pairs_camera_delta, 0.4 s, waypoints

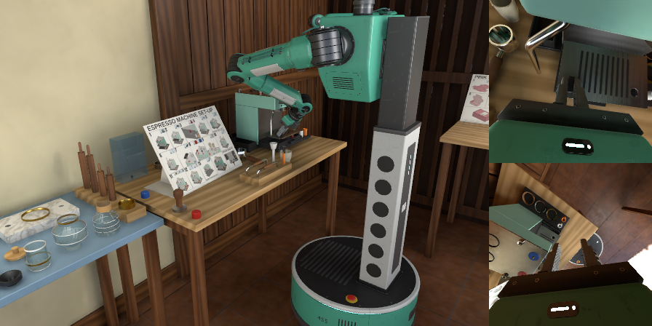R 369 -525 2006, 2 94 35, 99 -5 9, 40. L 179 -149 1897, -47 61 64, 63 -28 72, 12. Base. Camera 628, -2 -94 -35

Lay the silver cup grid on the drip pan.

R: position x=+0 y=+0 z=+0 | L: position x=-1 y=+1 z=+1 rotation rx=+1.0 ry=+0.0 rz=+0.1 grip=-12 | base forward=+0 left=+0 turn_left=+0.0
